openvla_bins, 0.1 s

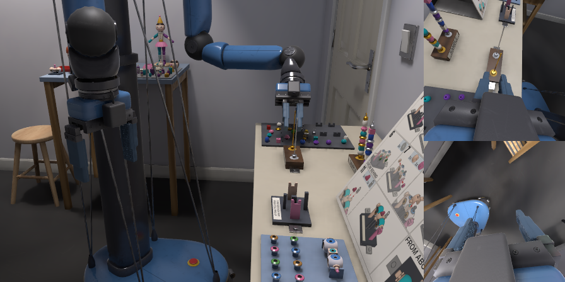R -184 39 661, 1 93 36, -61 29 -74, 94. L 220 -43 1023, -8 91 -41, -99 -4 11, 24. Base. Camera 403, -1 -93 -36

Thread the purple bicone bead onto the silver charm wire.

128 128 128 128 128 128 255 128 128 128 128 128 128 66 128 128 128
